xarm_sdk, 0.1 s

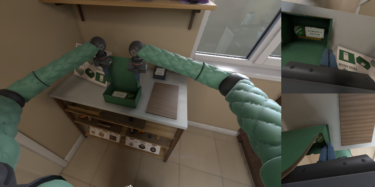R 749 123 203, 5 -1 -100, -4 -100 0, 2. L 778 355 204, 5 0 -100, 22 98 1, 2. Base. Camera 148 17 670, 70 10 -70, 15 -99 0
right.set_servo_cartesian([749.1, 122.7, 203.0, 179.7, -3.0, -2.5])
right.set_gripper_position(17)
left.set_servo_cartesian([778.4, 354.7, 203.7, 179.5, 3.1, 167.6])
left.set_gripper_position(17)
base.move(0.0, 0.0, 0.0)

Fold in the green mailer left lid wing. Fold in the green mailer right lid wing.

right.set_servo_cartesian([738.8, 131.4, 196.7, 180.3, -8.2, -9.7])
right.set_gripper_position(2)
left.set_servo_cartesian([766.1, 349.0, 196.6, 180.3, 8.5, 174.9])
left.set_gripper_position(0)
